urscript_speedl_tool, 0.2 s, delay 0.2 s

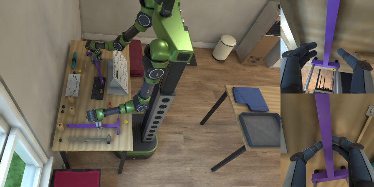R -197 1611 1477, -8 100 -4, -94 -9 -33, 18, tips 0 -18 145, 12 17 147, -12 17 147. L -81 1569 796, 25 97 -6, -6 8 100, 51, tips 0 35 145, 12 -34 147, -12 -34 147. Base. Camera 2446, 12 81 58, 99 -15 0

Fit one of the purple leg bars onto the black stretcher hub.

speedl(in_tool([0.000, 0.008, -0.060, -0.01, -0.02, -0.02]), a=5) # right
rq_move(176) # right
set_thumb([0.000, -0.054, 0.005]) # right
set_index([0.000, 0.054, 0.002]) # right
set_middle([0.000, 0.054, 0.002]) # right
speedl(in_tool([0.000, 0.000, 0.000, 0.00, 0.00, 0.00]), a=5) # left
rq_move(150) # left
set_thumb([0.000, 0.000, 0.000]) # left
set_index([0.000, 0.000, 0.000]) # left
set_middle([0.000, 0.000, 0.000]) # left
set_base([0.000, 0.000, 0.00])
